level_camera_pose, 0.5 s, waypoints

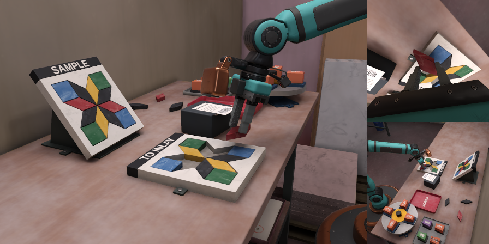R 131 287 769, -27 96 -10, 36 0 -93, 37. Camera 367, -1 34 94, 100 3 0
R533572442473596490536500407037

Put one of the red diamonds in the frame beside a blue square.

R520578434472595491530500405028
